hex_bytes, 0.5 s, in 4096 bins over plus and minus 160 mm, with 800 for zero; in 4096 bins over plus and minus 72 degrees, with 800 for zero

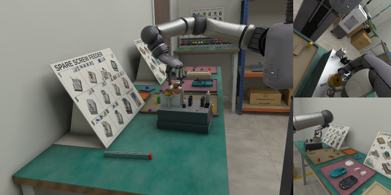R 94 227 870, 0 100 0, 80 0 -60, 20, tips 13 15 105, 13 59 105, 5 37 62, -8 34 55. Base. Camera 369, -2 30 95, 100 6 0

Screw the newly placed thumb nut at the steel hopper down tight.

800800800800800800D318018708008017CD7FD800800800800800800800800800
